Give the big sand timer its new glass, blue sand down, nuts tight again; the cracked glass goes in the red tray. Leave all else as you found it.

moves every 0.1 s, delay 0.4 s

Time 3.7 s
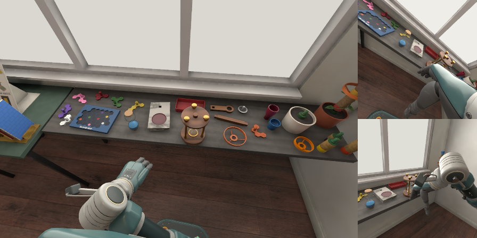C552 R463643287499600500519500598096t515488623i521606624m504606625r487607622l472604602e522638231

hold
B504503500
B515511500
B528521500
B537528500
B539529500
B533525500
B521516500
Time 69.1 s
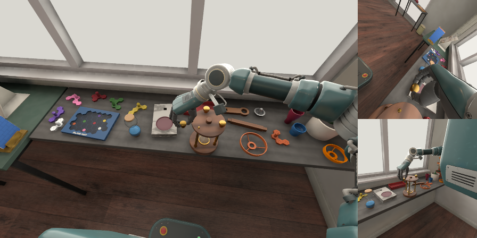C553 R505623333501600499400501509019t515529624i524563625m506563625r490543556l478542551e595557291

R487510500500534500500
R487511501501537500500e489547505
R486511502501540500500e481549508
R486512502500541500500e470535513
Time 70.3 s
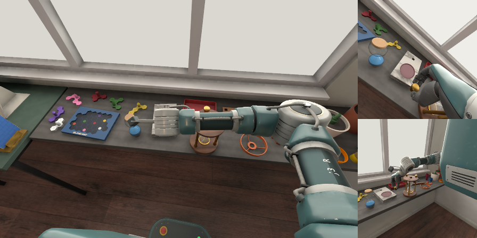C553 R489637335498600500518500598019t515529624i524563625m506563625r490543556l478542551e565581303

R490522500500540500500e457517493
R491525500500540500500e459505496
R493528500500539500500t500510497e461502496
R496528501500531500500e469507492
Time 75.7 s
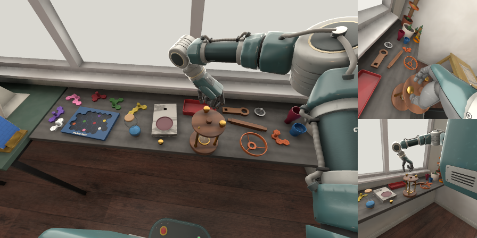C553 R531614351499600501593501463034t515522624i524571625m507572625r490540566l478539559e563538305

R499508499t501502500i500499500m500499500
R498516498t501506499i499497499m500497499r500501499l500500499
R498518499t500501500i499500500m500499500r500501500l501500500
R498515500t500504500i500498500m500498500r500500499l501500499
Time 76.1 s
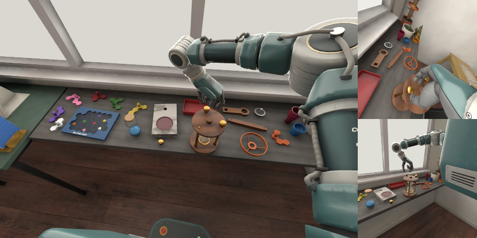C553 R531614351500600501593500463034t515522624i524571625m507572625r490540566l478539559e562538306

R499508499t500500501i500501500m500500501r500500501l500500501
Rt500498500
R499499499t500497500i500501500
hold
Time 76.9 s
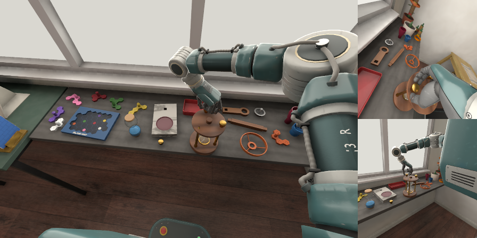C553 R531621351500600501593500463031t515524624i523570625m507570626r490540566l478539560e562543307

R499499498500497500500i500496500m499500500
R499500499500493500500t500499500i500495500m500501500
R499501499500489500500t500503499i500499500m500498499
R499501499500480500500t500508498i500498499m500495499r500500499l501500499
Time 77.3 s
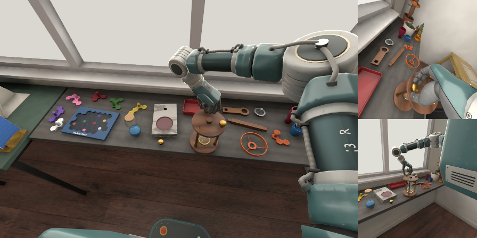C553 R531621351500600501593500463023t515528624i523567625m507564626r490540566l478539560e562543307

R499500499501471499500t500514497i499496499m500493498r500500497l501500497
R499500499501462499500t499512497m500495498
R500500499500456499500i499495499m500495498r500500497l501500497
R501500499500454499500r500500497l501501497
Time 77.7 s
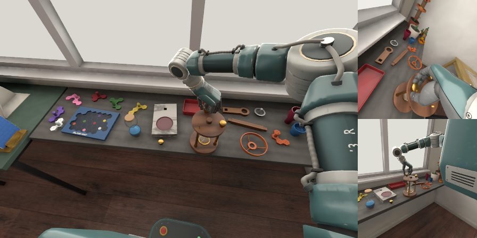C553 R531622350499600501598501482020t516528625i524564625m506563625r490540566l479539560e564541306

R500500500500454499500t499512497m500494498r500500497
R500500500500454500500t499514496i499494498r500500497l500500498
R501500500501454500500t499515495m500493497r500500497l500500498
R501500500501453500500l500500498
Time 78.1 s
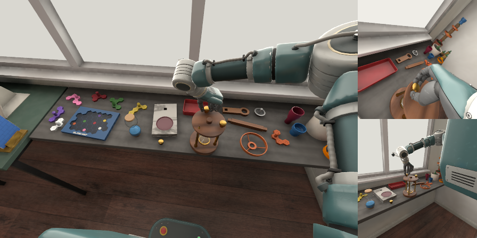C553 R531622351499600501590500543019t516529625i523564626m506563625r490540562l479539556e573536302

R500500500500453499500r500501497l500501498
R500500500500454499500
R500500500501454500500
R501500499500453500500i499493498r499501499l500501499
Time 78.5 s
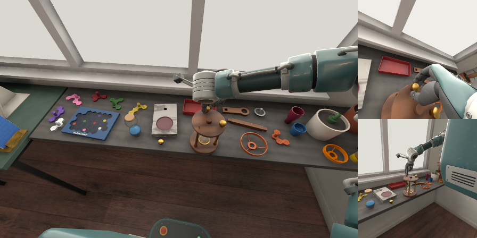C553 R531622351499600500541501591018t516530624i523564625m506562625r491540559l479540553e588535294

R500500499500455501500
R497499501497467508500
R494498499489478514500t498513497m499491497r500502499l500501500
R493498497489473510500
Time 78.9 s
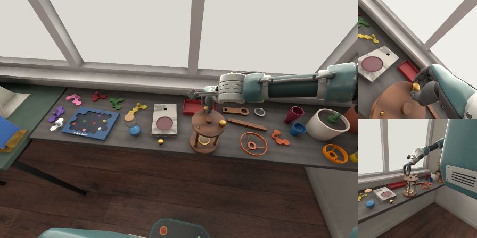C553 R530622350500600499472501596018t517531624i523565625m507563625r490541557l479541551e598534285

R496500495496456503500t501514496
R500502496506440498500
R502504498515429497500
R502504499514432499500
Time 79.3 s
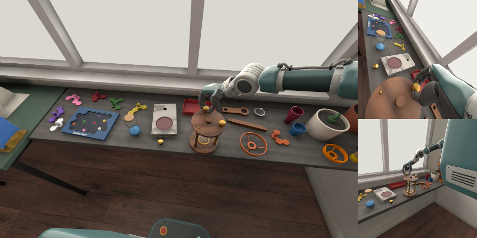C553 R529622350490599486434504575018t513530624i523563625m506563625r490543556l478542551e601540283

R502502498507442500500
R501502498501450499500
R501502498500452498500
R501502498500454498500t502514496
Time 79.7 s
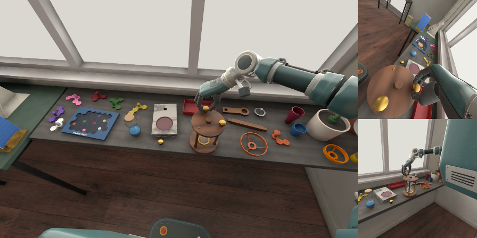C553 R530622350500600498400500491018t514531624i523564625m506564626r490543556l478542551e597558290

R500502497499462498500
R500502497499473498500
R501502497500485498500
hold
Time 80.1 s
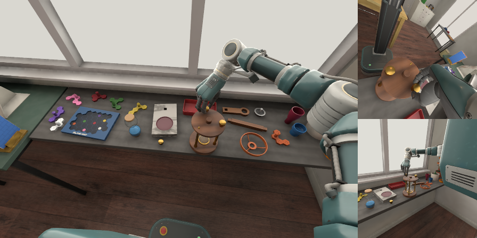C553 R531622350500600501431500427018t514530624i523563625m506564626r490543556l478542551e581561300

hold
R501502498499501498500t502512497i500497499m500494498
R501502499499502498500t501504499i500499500m500498499
R501501499500505499500t500499500i500501500m500501500
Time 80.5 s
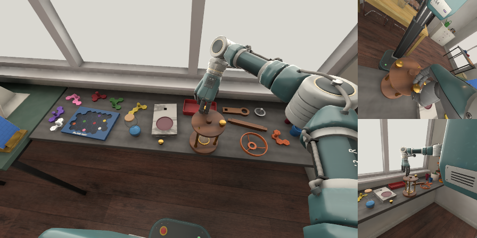C553 R531622350500600500452500412018t514529624i523562625m505562625r490543556l478542551e575561303

R501501499500508499500t500499500i500501500m500501500e505499497
R501501499499518499500t500498500i500502500m500502500
R500500500499529499500t500498500i500503500m500502500
R500500500500541500500t500496500i500504500m500504500e534501482
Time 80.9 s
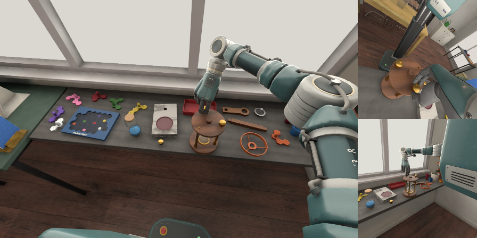C553 R531622350500600500449500414020t514528624i523563625m505564626r490543556l478542551e575561303

R500499499500550500500
R500498499500554500500e543495471
R500498499500554501500
R499498500500550501500m500499499
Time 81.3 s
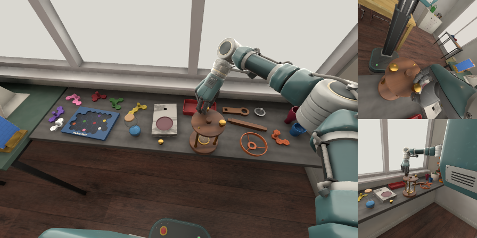C553 R531622350501600499425500434025t514526624i523566625m505567626r490543556l478542551e581562300

R499499500500545501500e522480480
R499499501501540501500i499499500
R500499500501535500500i499498500e507472491
R499500499500531500500
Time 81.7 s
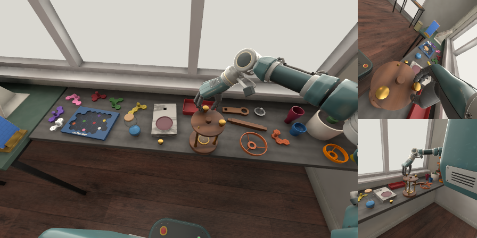C553 R531622350501600498401501516031t514524624i524569625m505569626r490543556l478542551e601558286

R499499499499529501500e500483498
R499500498499530501500e502500498
R499500498500532500500i500498499e504515498
R499500499500534500500
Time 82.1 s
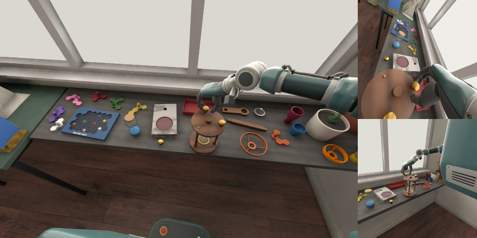C553 R531622351500600499423501564030t514523624i523569625m505568625r490543556l478542551e604546282

R500500500500537500500
R499500500500544500500
R499500499500551500500e477507523
R498499499500554500500i499498500
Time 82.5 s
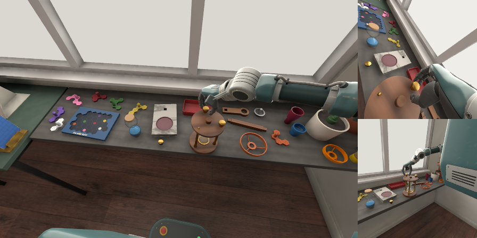C553 R531623350499600499461501592030t514523624i523568625m505568625r490543556l478542551e605550281

R497499499500554500500i499499500
R497500498499554500500t501500500i500501500m500501500r500498502l500499502e460508529
R498499499499555500500t501501500i501502501r500499504
R498499499499555500500i501503501m501501500r500498507l501498505e458498524
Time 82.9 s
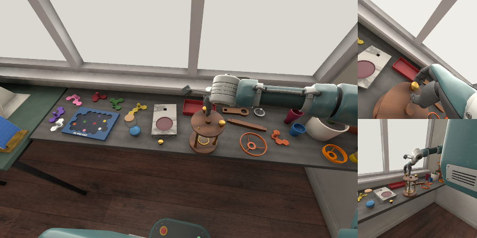C553 R531622351498600500532501595029t514523624i523566624m505568625r490543556l478542551e596553290

R498500498499555500500l500499503
R498498499499555500500r500500503l501498503
R498500498499550501500t501501500r500500502l501499503
R498499499500537500500r500500502
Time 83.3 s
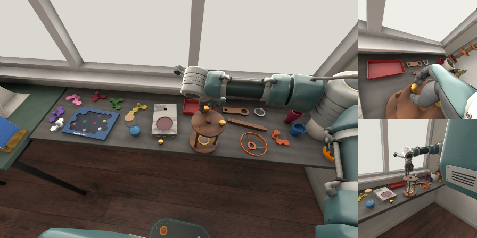C553 R531622351498600501586501551030t514524624i523568625m505569625r490542559l478541553e584556299

R498499499500523500500
R499499499500511500500r500499501l500500501
hold
Re488460503
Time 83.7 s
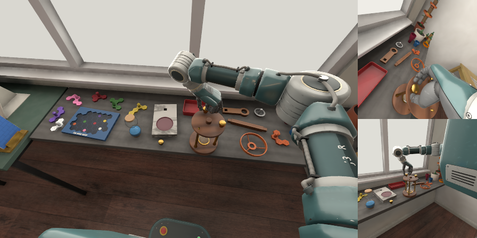C553 R531622350500600501596501472030t515524624i523569625m506570625r490541564l479539558e568560305

hold
hold
hold
hold
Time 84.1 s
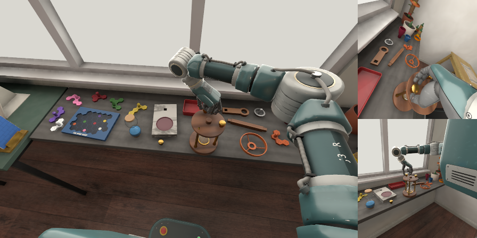C553 R530623350500600501593500463030t515524625i523569625m506570625r490540565l479539559e565553307

Rt500502500i500498500m500499500r500500501l500500501
R498499499500498500500t500501500i500495500m500496500
R497499499500496500500i500495500
R498500499500488500500i500494500m500496500
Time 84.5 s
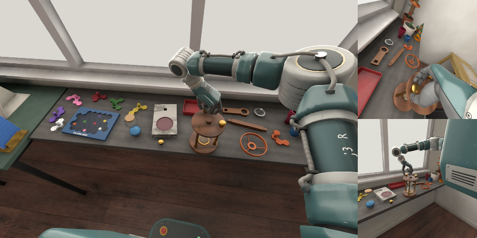C553 R531622350500600501593500463030t515524625i523569625m506570625r490540565l479539559e564549307

R499500499500478500500i500494500m500496500
R499499499501467499500i500497500m500496500
R499499499501459499500i500500499m500495501
R499499499500455499500m500495500
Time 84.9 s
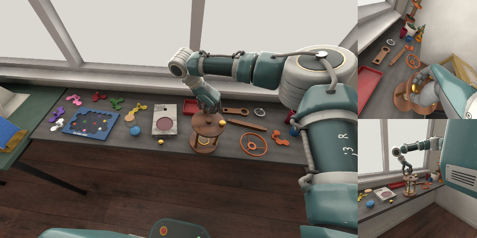C553 R530622350500600501596501472025t515525625i523564626m506566625r490540566l479539560e565548306

R499500500500454499500m500495500
R499500500501454500500t500505499i500497500m500499499
R499500500500455500500t501509498i499495499m500498498r500500498l500500498
R498500500500455499500t501509498i499495499r500500497l501500497
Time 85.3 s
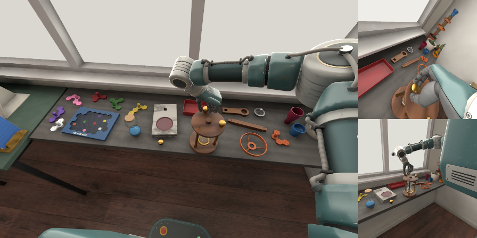C553 R531622351499600501596500529022t515525625i524563625m506560626r490540566l479539560e573544303

R498500500500454499500i499495499m500497499r500500497
R499500499500454500500t500507499r500500497l501501497
R499500499500454500500r500500497
R499500498500454500500t500508498i499493498m500497498r500500497l500500498
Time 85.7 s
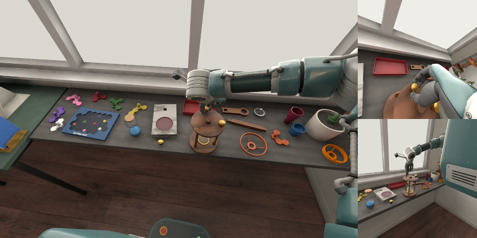C553 R530622351499600500563501578019t515527624i524562625m506559625r490540565l478539559e582541298

R499501498500454500500t500509498m500496498r500500497l500500498
R499501498500454500500i499491497m500495497l500500498
R497500498497461505500r500501497l500501498
R495499497493470509500l500501498
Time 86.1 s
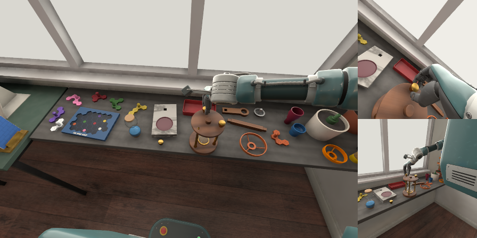C553 R530622351500600499489501599019t516528624i524563626m506560625r490540561l479540555e599541286

R496500497493468507500t500509498
R498502496499455501500m500496499r499501499l500501499
R500503497506442497500
R500503497509438497500
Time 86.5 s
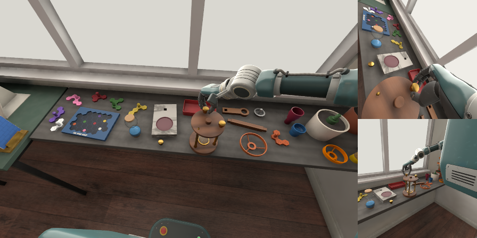C553 R530622350495600494436502577018t515528624i524562625m506559624r490541557l479540552e602541282

R500503497505444499500t502509498m499495498r500502499
R500502497501450500500
R500502496499453500500
R500502496498453499500
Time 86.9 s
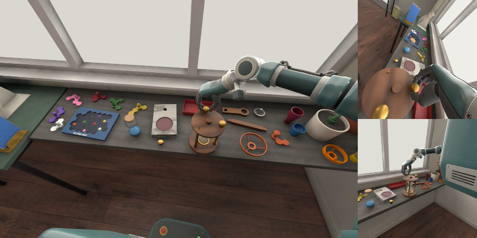C553 R530623351501600498401501511018t514529624i524563626m506560625r490542557l478541551e600557287

R500502496499454498500
R500501496499461498500
R500501496499471498500
R500501496498483499500
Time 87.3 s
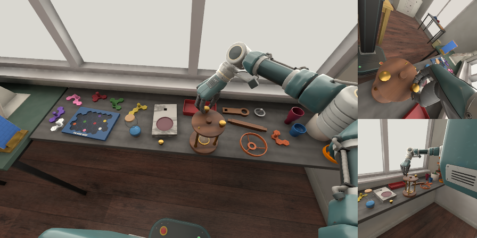C553 R530623351500600501418501442018t514528624i524562625m505560625r490543556l478541551e585562298

hold
R501501497499499499500t503511497m501497499
hold
Rt503509498i499494499
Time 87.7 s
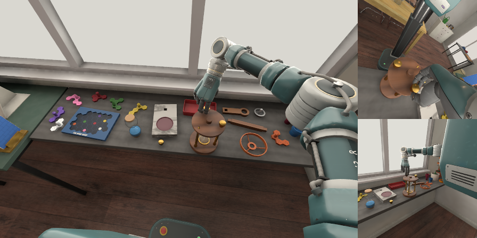C553 R530622351500600501451501413018t514527624i524561625m505559624r490543556l478541551e575562303

R500501497t501504499i499498499m500499499
R499501498499502499500t500500501i500501500m499500500
R499501498499504499500t500499500m499501500
R500500498499507500500t500499500i500502500m500502500
